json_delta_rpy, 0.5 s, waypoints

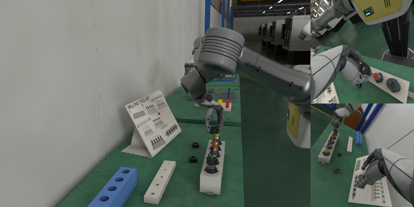R 586 -388 355, 0 0 -100, 40 92 0, 8, tips 17 34 123, 18 68 124, 7 47 80, -11 43 71. L 431 54 231, 1 0 -100, 61 79 0, 34, tips 15 -26 134, 26 -76 136, 7 -77 135, -11 -47 60. Base. Camera 341 1155 627, 29 -92 -25, -96 -29 -2

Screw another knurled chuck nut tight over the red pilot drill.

{"right": {"position": {"x": 1.5, "y": 0.1, "z": -0.7}, "thumb": {"thumb_x": 0.4, "thumb_y": -0.1, "thumb_z": 0.0}, "index": {"index_x": -0.6, "index_y": 0.1, "index_z": -0.1}, "middle": {"middle_x": -0.1, "middle_y": 0.1, "middle_z": -1.1}, "ring": {"ring_x": 0.0, "ring_y": 0.1, "ring_z": -0.3}}, "left": {"position": {"x": -2.5, "y": 1.3, "z": -22.0}, "rotation": {"roll": 0.0, "pitch": 0.5, "yaw": -0.1}, "grip": 0.19, "thumb": {"thumb_x": 1.0, "thumb_y": -19.9, "thumb_z": -5.0}, "index": {"index_x": -1.6, "index_y": 10.8, "index_z": -2.3}, "middle": {"middle_x": -0.1, "middle_y": 9.2, "middle_z": -2.7}, "ring": {"ring_x": 0.0, "ring_y": 0.7, "ring_z": 0.3}}, "base": {"forward": 0.0, "left": 0.1, "turn_left": 0.0}}
